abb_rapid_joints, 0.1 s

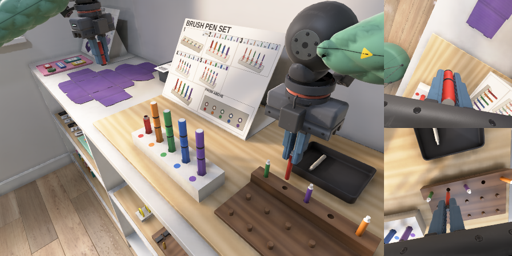R joints 108 34 -95 116 -75 88 -89, 643 -24 136, 1 0 -100, -18 -98 0, 7. L joints 102 77 -79 105 98 -111 125, 654 571 219, 0 0 -100, 99 11 0, 17. Torso joints 485. Camera 277 -103 435, 62 55 -56, 63 -78 -6
T_ROB_R: MoveAbsJ [108.0,34.1,-95.1,115.8,-75.2,87.7,-88.7], vmax, fine, tool0;
T_ROB_R: g_MoveTo 7.4;
T_ROB_L: MoveAbsJ [101.8,77.3,-79.3,104.6,98.1,-110.5,125.1], vmax, fine, tool0;
T_ROB_L: g_MoveTo 16.6;
Set_torso [485.2];

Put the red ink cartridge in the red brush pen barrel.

T_ROB_R: MoveAbsJ [110.6,32.4,-92.9,113.5,-71.4,90.3,-88.8], vmax, fine, tool0;
T_ROB_R: g_MoveTo 0.4;
T_ROB_L: MoveAbsJ [101.8,77.2,-79.3,104.6,98.1,-110.6,125.1], vmax, fine, tool0;
T_ROB_L: g_MoveTo 10.9;
